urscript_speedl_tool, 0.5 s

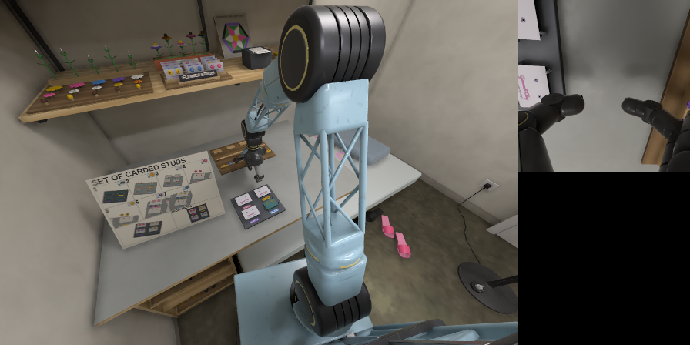R -29 664 624, -2 100 2, -47 -3 88, 48, tips 0 -37 158, 30 125 157, 0 34 160, -30 125 157. Base. Camera 1496, 0 72 69, 100 0 0

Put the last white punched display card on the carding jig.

speedl(in_tool([-0.116, 0.206, 0.011, 0.03, -0.01, 0.00]), a=5)
rq_move(175)
set_thumb([0.000, 0.000, 0.000])
set_index([0.000, 0.000, 0.000])
set_middle([0.000, 0.000, 0.000])
set_ring([0.000, 0.000, 0.000])
set_base([0.000, 0.000, 0.000])
